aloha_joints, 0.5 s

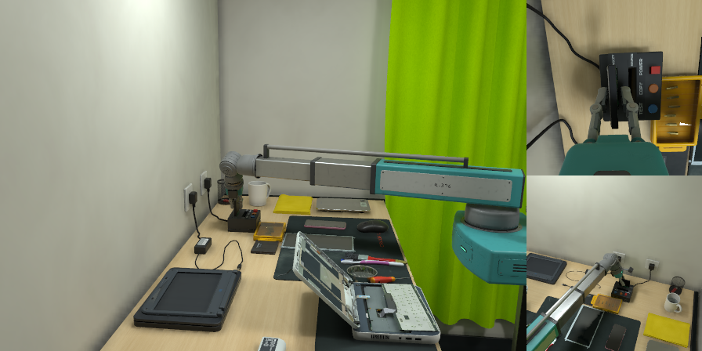R joints 15 171 175 -26 -83 76, 846 -307 85, 0 -45 -89, -100 0 0, 18. Torso joints 509. Camera 519 1437 602, 13 -97 -22, -99 -13 0
[0.269, 0.171, 0.175, -0.452, -1.448, 1.326, 0.25, 0.509]

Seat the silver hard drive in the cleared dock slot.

[0.264, 0.171, 0.174, -0.477, -1.446, 1.332, 0.00, 0.509]
